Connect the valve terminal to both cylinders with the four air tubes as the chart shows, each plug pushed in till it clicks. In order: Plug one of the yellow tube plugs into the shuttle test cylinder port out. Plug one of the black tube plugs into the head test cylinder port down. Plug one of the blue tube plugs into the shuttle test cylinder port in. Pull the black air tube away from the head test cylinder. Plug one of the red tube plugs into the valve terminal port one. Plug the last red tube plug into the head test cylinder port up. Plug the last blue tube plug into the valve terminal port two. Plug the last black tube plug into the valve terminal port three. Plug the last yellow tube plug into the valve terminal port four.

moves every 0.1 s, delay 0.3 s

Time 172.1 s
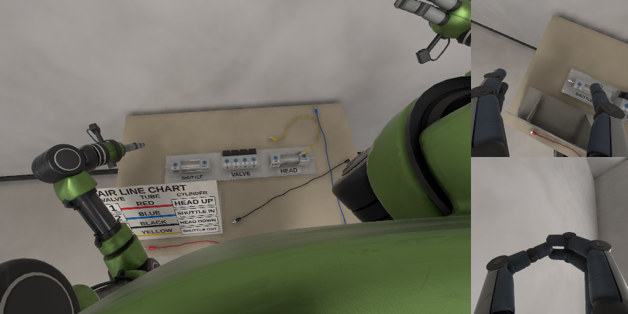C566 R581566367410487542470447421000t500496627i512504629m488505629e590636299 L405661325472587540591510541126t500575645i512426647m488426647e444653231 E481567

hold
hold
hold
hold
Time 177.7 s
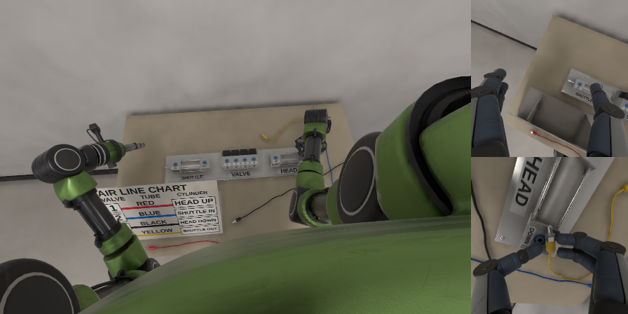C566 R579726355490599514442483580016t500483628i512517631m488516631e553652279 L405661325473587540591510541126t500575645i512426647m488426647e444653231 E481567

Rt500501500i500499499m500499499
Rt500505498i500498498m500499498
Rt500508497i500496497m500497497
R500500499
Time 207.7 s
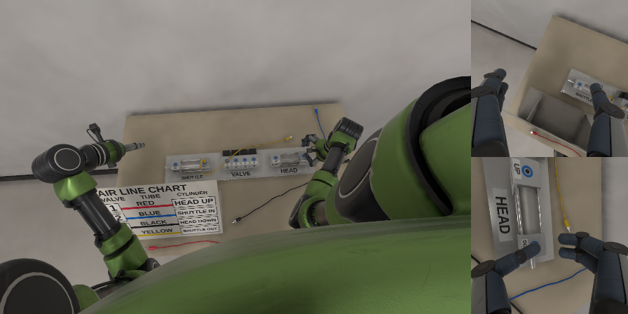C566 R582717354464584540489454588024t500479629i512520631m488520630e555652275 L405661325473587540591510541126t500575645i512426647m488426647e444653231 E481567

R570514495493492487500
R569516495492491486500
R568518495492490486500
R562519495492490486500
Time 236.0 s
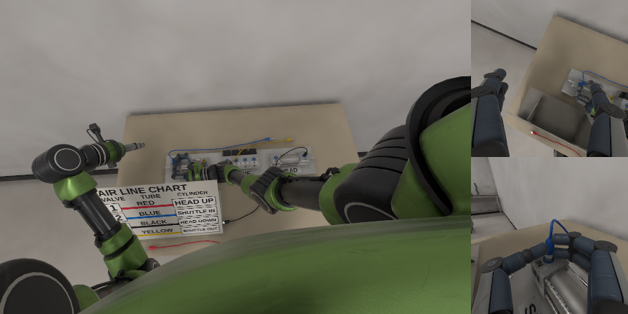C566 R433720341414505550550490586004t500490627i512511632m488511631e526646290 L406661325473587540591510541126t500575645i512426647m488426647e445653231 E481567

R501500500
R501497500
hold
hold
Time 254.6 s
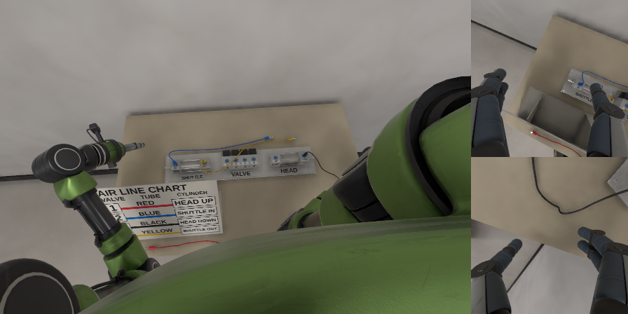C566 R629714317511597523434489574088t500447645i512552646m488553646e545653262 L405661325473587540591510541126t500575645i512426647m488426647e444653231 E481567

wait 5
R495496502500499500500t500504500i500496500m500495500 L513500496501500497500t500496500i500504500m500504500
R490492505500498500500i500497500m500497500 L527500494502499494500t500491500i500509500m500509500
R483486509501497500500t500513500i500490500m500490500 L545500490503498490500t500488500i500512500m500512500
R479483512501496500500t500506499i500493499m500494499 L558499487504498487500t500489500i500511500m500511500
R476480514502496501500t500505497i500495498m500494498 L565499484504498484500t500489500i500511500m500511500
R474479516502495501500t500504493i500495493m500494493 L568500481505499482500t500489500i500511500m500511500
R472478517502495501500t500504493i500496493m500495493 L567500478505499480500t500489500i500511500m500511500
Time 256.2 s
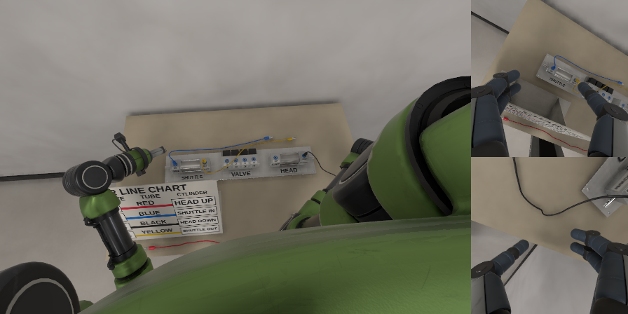C566 R618706323509596525429488570062t500460640i512539641m488539641e542652258 L433661319491589545589487544088t500553646i512448647m488448647e451651214 E481567

R468487518502495501500t500509495i500490493m500490493 L554514456503497479500t500488487i500511488m500511488
R468490518502495500500i500492495m500492495 L551521456502497481500t500489492i500511493m500511493
R468492519502494500500t500507498i500492498m500493498 L549528458501496482500t500490497i500510498m500510498
R467493520502494500500t500505500m500494500 L546538464499496484500t500494499i500506499m500506499
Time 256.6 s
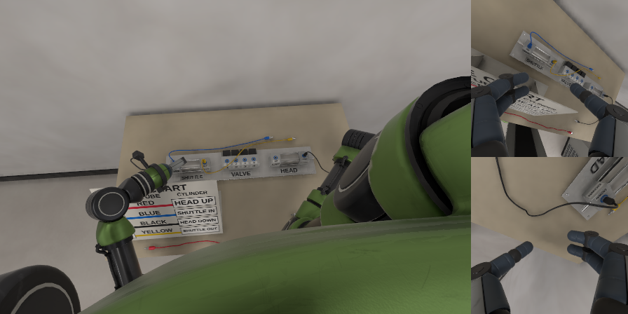C566 R609700330507596527425487565047t500468634i512532636m488532636e542652256 L453662309512586550582463543057t500538638i512464638m488464638e456645194 E481567

R466494520501494501500t500503499i500498499m500498499 L544546469498495485500t500495499i500506499m500506499
R465494521501494501500t500508497i500495498m500494498 L540552473496495486500t500498499i500502499m500502499
R465495521502494501500t500503499i500498499m500498499 L536555475495494487500t500493497i500505498m500505498
R466495520502494501500t500505498i500496499m500496499 L530552476493494490500t500498500i500501500m500501500
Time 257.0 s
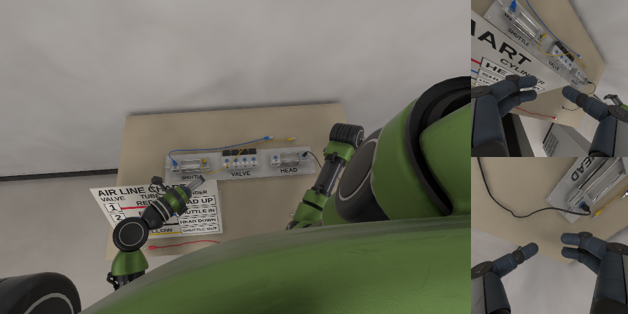C566 R599697336505596529422486561029t500476629i512523631m488523631e543652254 L469670296526581552572447546033t500526630i512476631m488476631e450634174 E481567

R469496518502494501500t500497502i500501501m500501501 L524546477492493493500t500495498i500504499m500504499
R472496516501495501500 L519539477492494495500t500500501i500500501m500500501
R475497514501495501500 L516534478492494497500t500501502
R476497513501496500500 L515531479491494498500t500502502
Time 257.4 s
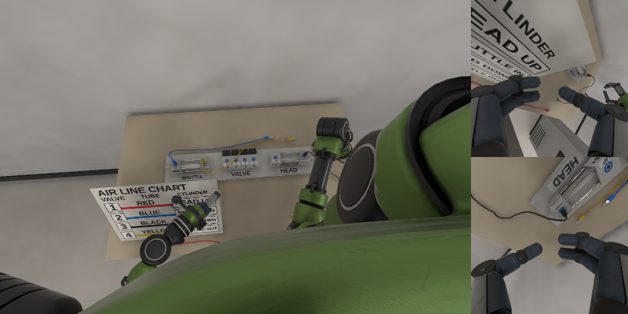C566 R588696342503595531418485555021t500482628i512520629m488519629e545652254 L482686288535579550560440552024t500521628i512480630m488480630e425630172 E481567

R476497513501496500500 L514529480491494499500
R476497513502496500500 L513527479490494500500i500499500m500499500
R477497513502496501500 L512527479489495500500
R479497512501496501500 L512523480489495501500
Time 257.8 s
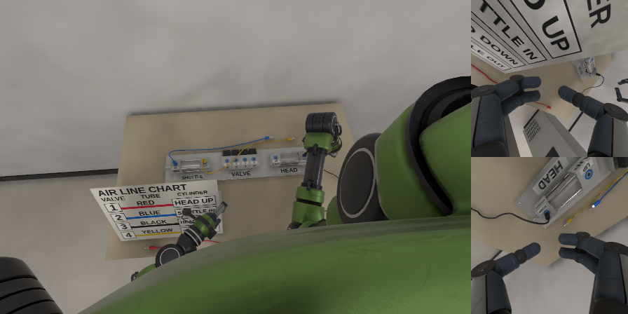C566 R580695347501595532415484551025t500479630i512521630m488520630e547652255 L488698281536582545554442561024t500521629i512480630m488480630e405631186 E481567

R482497510501496501500 L511519483490496501500
R488498507 L508513488
L505507493496499501500
hold
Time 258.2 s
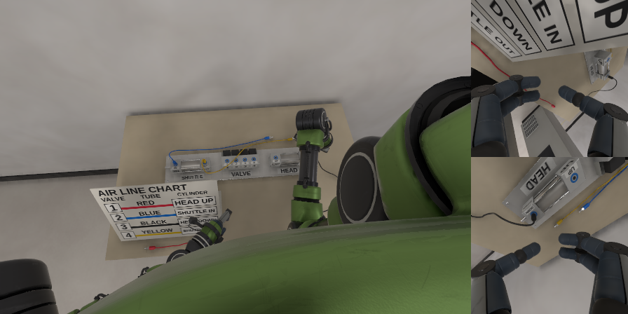C566 R571694352500594533413483546025t500479630i512521630m488520630e549652257 L493707274534587536549450572025t500521629i512479630m488479630e395634205 E481567

hold
hold
R500499499
B499497499
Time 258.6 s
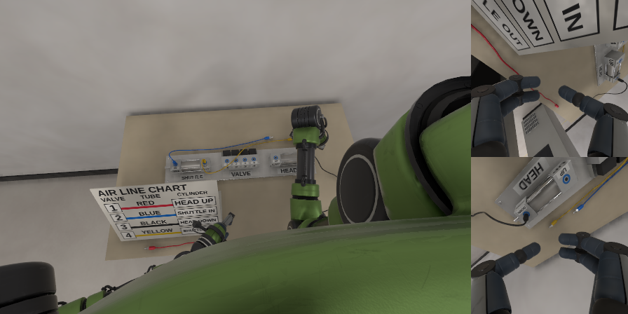C566 R569693353499594534412483545025t500479630i512521630m488520630e549652257 L494709272533589533548454575025t500521629i512479630m488479630e395635207 E481567

B496488495
B491476490
B487463485
B483452481
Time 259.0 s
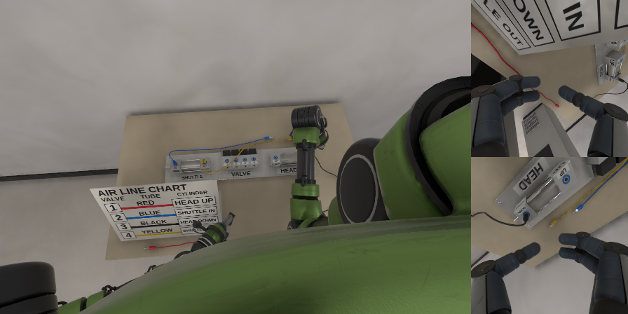C566 R569693353499594534412483545025t500479630i512521630m488520630e551652257 L495709272533589533548454575025t500521629i512479630m488479630e397635208 E481567

B480444478
B477439475
B477437474
B477439475
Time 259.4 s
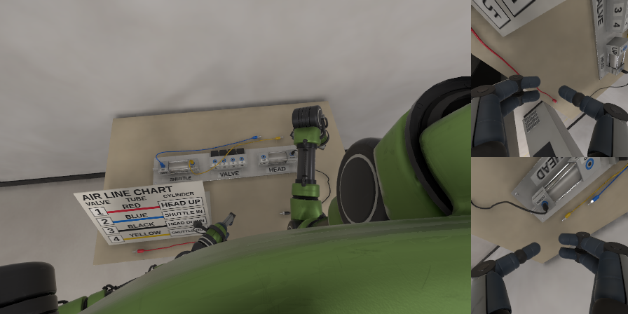C566 R571693353499594534412483545025t500479630i512521630m488520630e552652258 L496709272533588533548454575025t500521629i512479630m488479630e398635208 E481567

B479443477
B482451480
B486460484
B490472488
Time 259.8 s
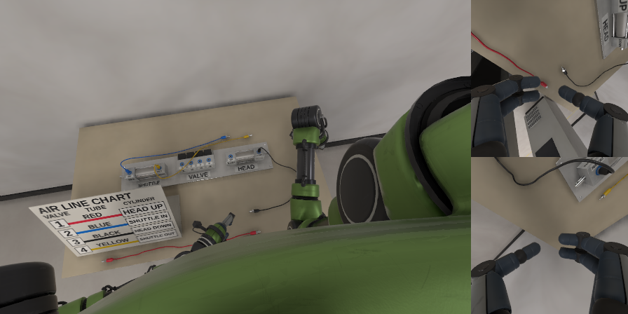C566 R568693353498594534412482545025t500479630i512521630m488520630e548652257 L494709272533589533549455575025t500521629i512479630m488479630e394635207 E481567

B494484493
hold
hold
hold
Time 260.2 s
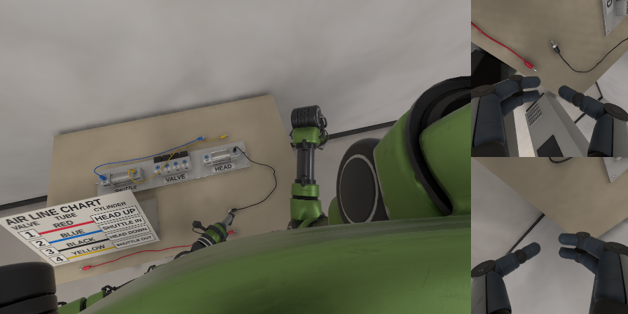C566 R567693353498594534412482545025t500479630i512521630m488520630e547652257 L493709272532589533549455575025t500521629i512479630m488479630e392635207 E481567

hold
hold
hold
hold
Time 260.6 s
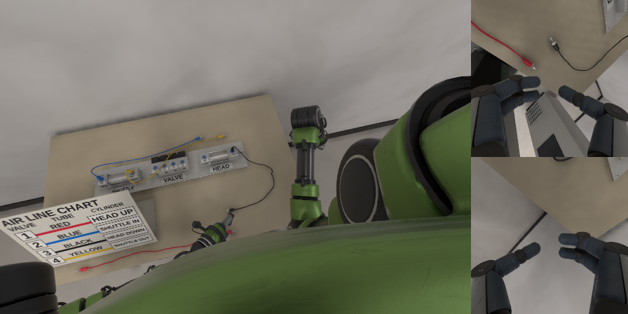C566 R569693353499594534412483545025t500479630i512521630m488520630e550652258 L494709272533589533548454575025t500521629i512479630m488479630e395635207 E481567

hold
hold
hold
L499504499498497501500
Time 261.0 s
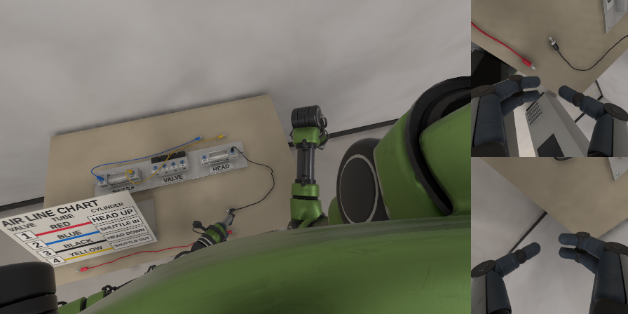C566 R569693353498594534412482545025t500479630i512521630m488520630e548652257 L494709272533589533549455575025t500521629i512479630m488479630e394635207 E481567

L500508500495493501500
L501513500491488502500
L501516500489484503500
L501518500487482504500
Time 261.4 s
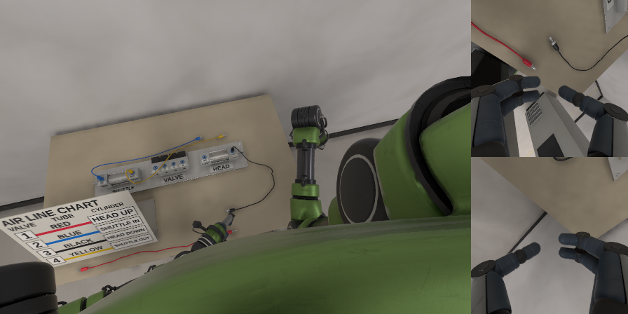C566 R569693353499594534412483545025t500479630i512521630m488520630e549652258 L494710272532589532548455576025t500521629i512479630m488479630e396636208 E481567

L500519499487481505500
L500519499486481505500
L501518498486482505500
L502517497486482505500
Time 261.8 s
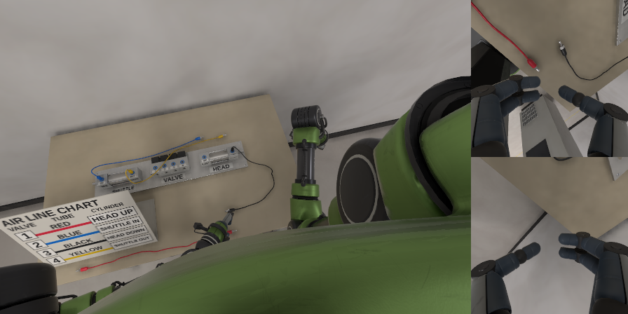C566 R569693353498594534412483545025t500479630i512521630m488520630e549652258 L494714272526593527537464586025t500521629i512479630m488479630e398638211 E481567

L502517497486482506500
L502517497486481506500
L501516498486481506500
L501516498486482506500
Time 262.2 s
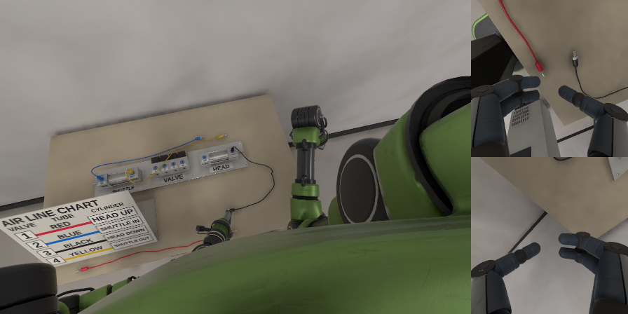C566 R569693353498594534412483545025t500479630i512521630m488520630e549652257 L494720271517597517520479596025t500521629i512479630m488479630e405642214 E481567

L501515498487482505500
L502514498488483505500
L502513498489485505500
L501511498491488504500
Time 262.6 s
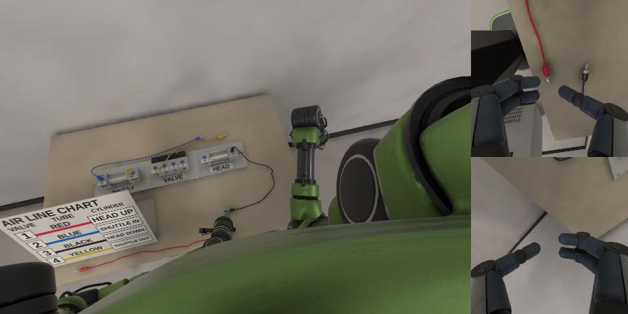C566 R569693353498594534412483545025t500479630i512521630m488520630e549652257 L494726271508600503499497600025t500521629i512479630m488479630e416647216 E481567

L501508499492490503500
L500505499
hold
hold
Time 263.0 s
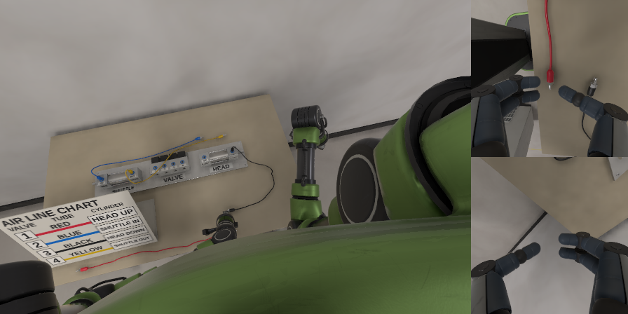C566 R569693353498594534412482545025t500479630i512521630m488520630e549652257 L494731270503600492483508598025t500521629i512479630m488479630e423649218 E481567

hold
hold
hold
L500510499500499501500
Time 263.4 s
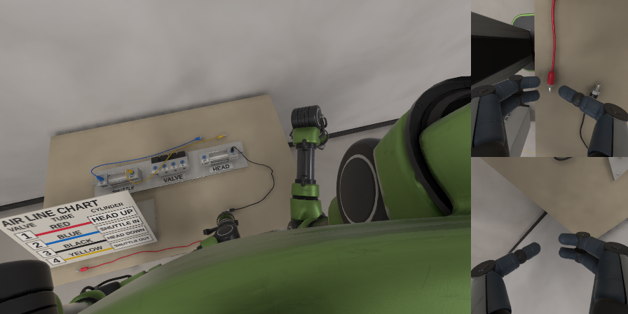C566 R569693353498594534412482545025t500479630i512521630m488520630e549652257 L494732270503599489478511597025t500521629i512479630m488479630e424650219 E481567

L500519498500498501500
L500524498
L500522498
L500517498
L500513499t500496500i500504500m500504500
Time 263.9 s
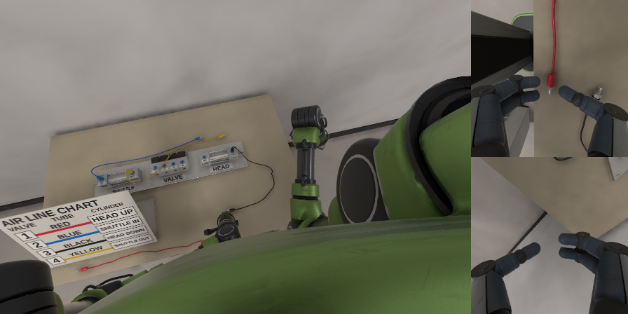C566 R569693353498594534412482545025t500479630i512521630m488520630e549652257 L494735270502599489477511597025t500521629i512479630m488479630e425650219 E481567

L500508499t500498499i500501500m500501500
L500506499t500496498i500503499m500503499
L500504499t500495500i500505500m500505500
Lt500496501
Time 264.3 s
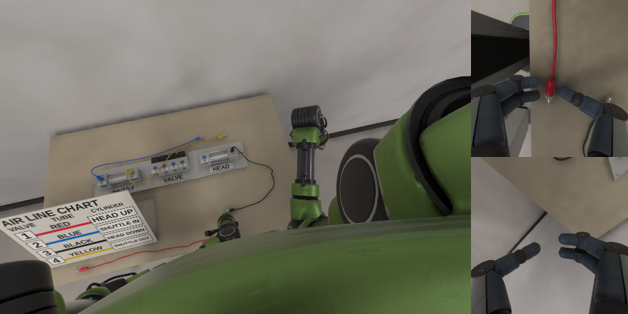C566 R569693353498594534412482545025t500479630i512521630m488520630e549652257 L494740269502599489477511597022t500520629i512481630m488481630e427651220 E481567

Lt500497501
L499502499t500496501i500505500m500505500
Lt500496501i500505500m500505500
Lt500501501i500505500m500499500
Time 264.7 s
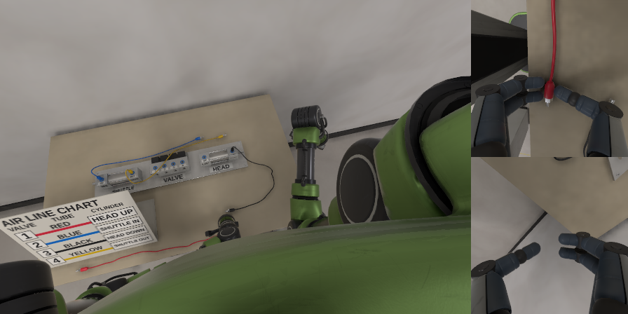C566 R569693353498594534412482545025t500479630i512521630m488520630e549652257 L494742269502599489477511597012t500514629i512485630m488485630e427651221 E481567

L499502498500500500500t500500499i500501499m500502499
Lt500497498i500503498m500504498
L499501499t500494497i500504497m500506497
L499497499
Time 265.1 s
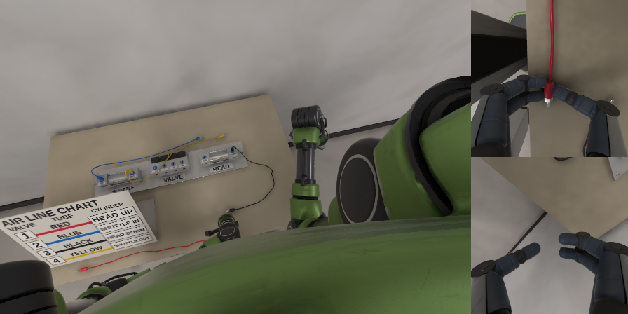C566 R569693353498594534412482545025t500479630i512521630m488520630e549652257 L494742270502599489477511597009t500513629i512488631m488486631e427651221 E481567

L499492499t500494497m500506497
L499484499t500496498m500505498
L502480499502501500500i500503499m500504499
L510482501506504500500
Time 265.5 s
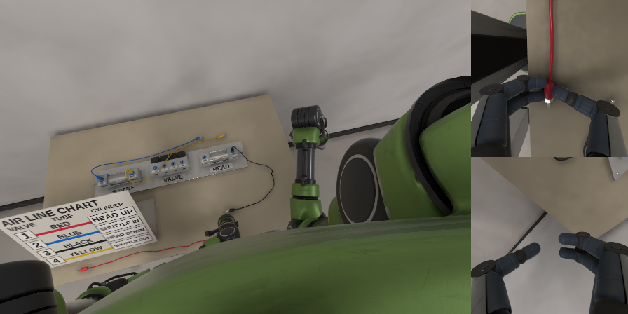C566 R569693353498594534412482545025t500479630i512521630m488520630e549652257 L494741269502599489477511597007t500512628i512488630m488487630e427651220 E481567

L519486503512508499500m500504498
L530490505516511499500i500503498
L538491508519513499500
L546492510520514498500
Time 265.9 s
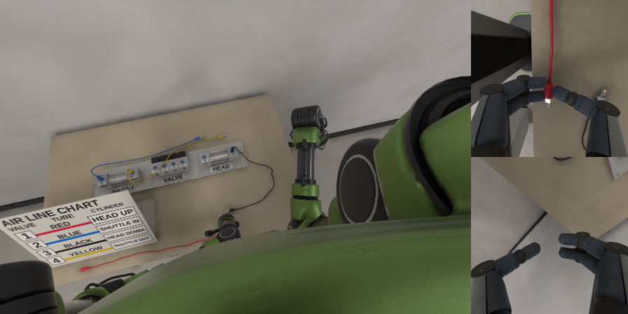C566 R569693353498594534412482545025t500479630i512521630m488520630e549652257 L495736270502600492479508597007t500512628i512488630m488487631e425650220 E481567

L550493511521514498500
L555493512521514498500
L558493512521514498500i500504498
L560493514521514498500t500497499
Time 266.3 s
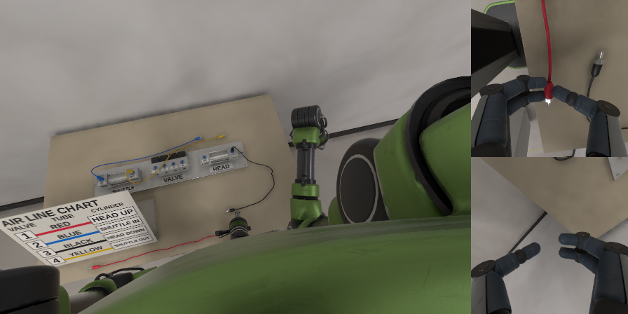C566 R569693353498594534412483545025t500479630i512521630m488520630e549652257 L507733273503599512492488599007t500512628i512488630m488487631e428651225 E481567

L562492515521515498500t500496498
L562491517521515498500t500496499
L562489519521515498500t500496498
L560486521522514498500t500495498m500505498
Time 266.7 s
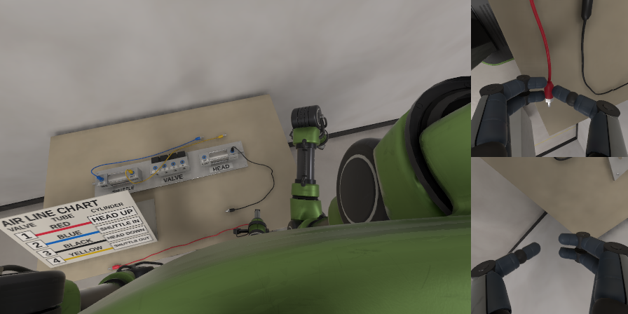C566 R569693353498594534412483545025t500479630i512521630m488520630e549652257 L527731279509593536508463593007t500512628i512488630m488487630e442653230 E481567

L558484524522514499500t500494496i500505497m500505497
L555481527522514499500
L553479529521514500500t500494497i500506497m500505497
L549477531521515500500
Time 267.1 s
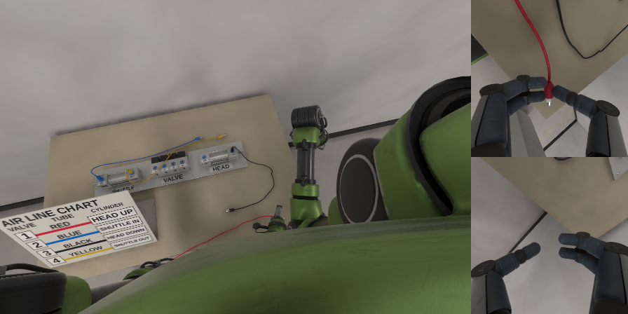C566 R569693353498594534412482545025t500479630i512521630m488520630e548652257 L544728285517584552520445581007t500512629i512488630m488488630e453652231 E481567

L546476532521514501500t500495498m500504498
L541474533521514501500t500496499i500505498
L535472533522514502500t500496498
L526471534522513503500m500503499
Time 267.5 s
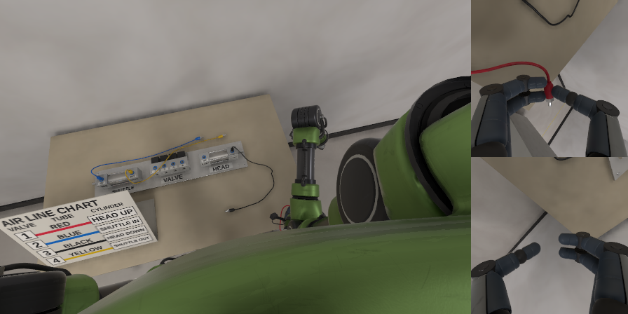C566 R568693353498594534412482545025t500479630i512521630m488520630e548652257 L561721295526570567531428563006t500511628i512488630m488488630e468650234 E481567

L513470534523512504500t500496498
L492469533523508505500
L471470530523505507500i500505497m500504498
L453470526522501508500t500494497m500505498
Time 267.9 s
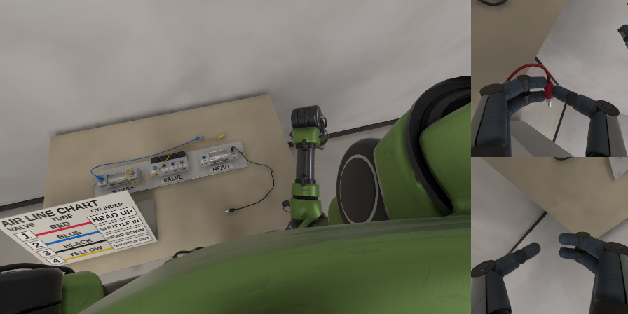C566 R568693353498594534412482545025t500479630i512521630m488520630e548652257 L572712306534554577540417539006t500511628i512488631m488488630e478646238 E481567

L443470523520499508500t500494497i500506497
L439468521517496508500m500505497
L438465520515495508500m500506497
L440462521512493508500
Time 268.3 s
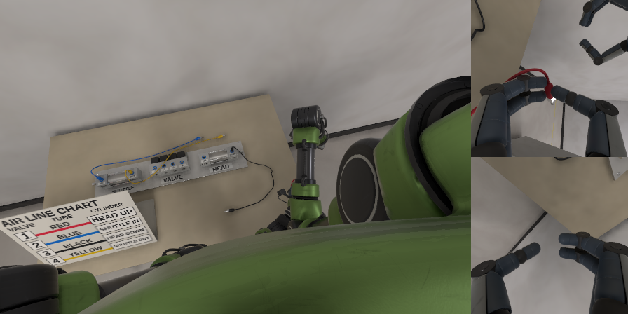C566 R568693353498594534412482545025t500479630i512521630m488520630e548652257 L564703316535537586549414517005t500510628i512488631m488488630e471648239 E481567

L442459521510492509500
L442459519507491509500
L440461517506491509500
L436466514505491509500
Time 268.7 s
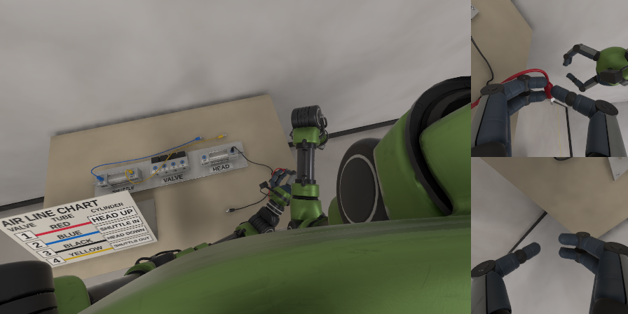C566 R569693353498594534412482545025t500479630i512521630m488520630e549652257 L543690324526525593557418506005t500510628i512488631m488488631e451653233 E481567

L433470511504490509500
L431475508503489510500t500495498m500505497
L430478506502489510500
L430481504502488510500t500497499i500505498m500504498
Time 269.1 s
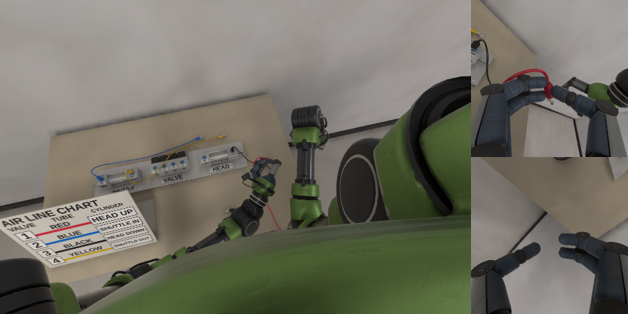C566 R569693353498594534412482545025t500479630i512521630m488520630e549652257 L526680329516523596563423508005t500510628i512488631m488488631e441653228 E481567

L429482503501488510500
L429484502501487511500t500496498i500505497m500505498
L428485502500487511500
L428487501500486511500
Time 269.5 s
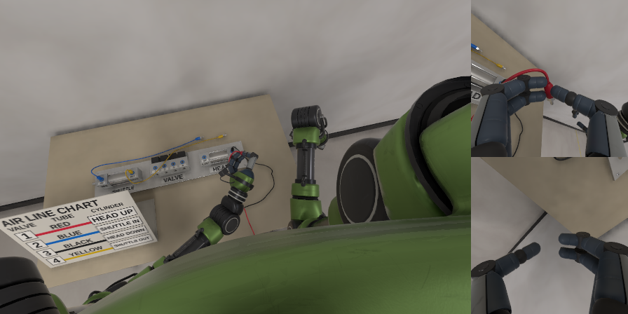C566 R569693353498594534412482545025t500479630i512521630m488520630e549652257 L504673331502522597570430514005t500510628i512488631m488488631e432651218 E481567

L428489500499485511500t500495498i500506497m500505497
L428493500498484512500t500496498i500505497
L428496500498483513500t500495497i500506497
L427500500497483513500t500494497m500506497
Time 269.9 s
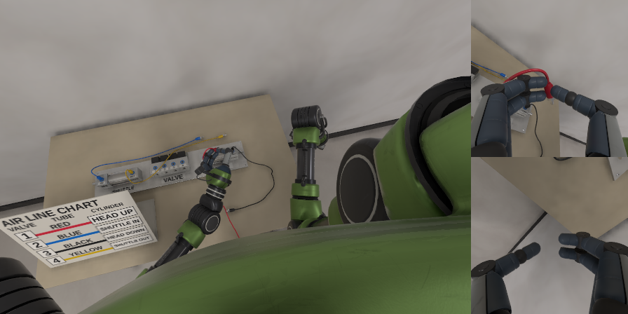C566 R569693353498594534412482545025t500479630i512521630m488520630e549652257 L482669332486522597575438524005t500510628i512488631m488488631e427648207 E481567

L427503500497482513500i500507496
L427507501496481513500
L428511501496481514500
L429516502495481515500
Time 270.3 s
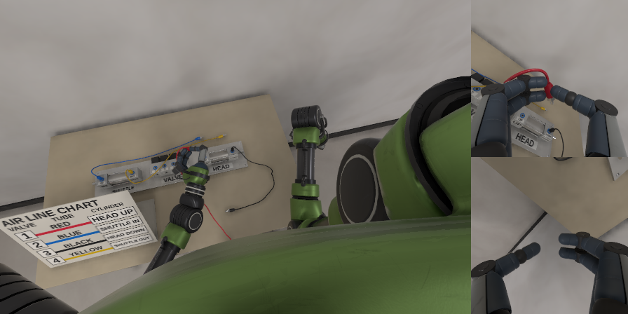C566 R569693353498594534412482545025t500479630i512521630m488520630e549652257 L459668332467521592577450539005t500510628i512488631m488488631e430646198 E481567

L430521502494481515500
L432528503494481516500
L438536504494482517500
L449548505493484518500
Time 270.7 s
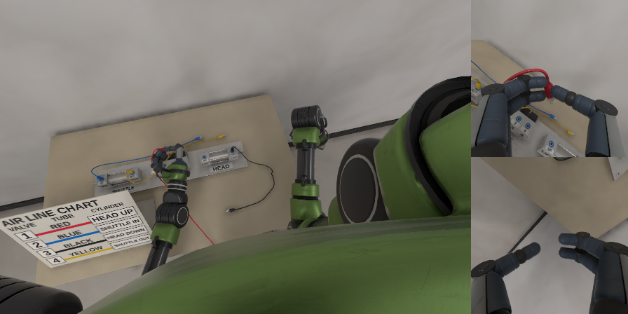C566 R569693353498594534412482545025t500479630i512521630m488520630e549652258 L436671333447518582574463556004t500510628i512488631m488488631e438645194 E481567

L461559506493486518500
L473567506492489518500
L483570506492491518500
L491567505492493517500
